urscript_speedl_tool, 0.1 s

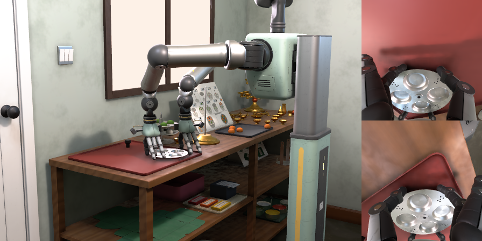R 25 509 2094, 2 100 -2, 44 -2 -90, 65, tips 0 -42 145, 23 102 129, 0 40 146, -23 103 129. L -135 511 2016, 1 100 0, -43 1 90, 65, tips 0 42 145, 23 -100 131, 0 -40 146, -23 -102 130. Base. Camera 532, 0 17 98, 100 0 0

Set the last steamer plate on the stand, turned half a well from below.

speedl(in_tool([-0.018, -0.004, -0.005, -0.04, -0.12, 0.00]), a=5) # right
rq_move(124) # right
set_thumb([0.000, 0.000, 0.000]) # right
set_index([0.000, 0.000, 0.000]) # right
set_middle([0.000, 0.000, 0.000]) # right
set_ring([0.000, 0.000, 0.000]) # right
speedl(in_tool([-0.025, -0.004, -0.009, -0.02, -0.19, -0.01]), a=5) # left
rq_move(123) # left
set_thumb([0.000, 0.000, 0.000]) # left
set_index([0.000, 0.000, 0.000]) # left
set_middle([0.000, 0.000, 0.000]) # left
set_ring([0.000, 0.000, 0.000]) # left
set_base([0.000, 0.000, 0.00])
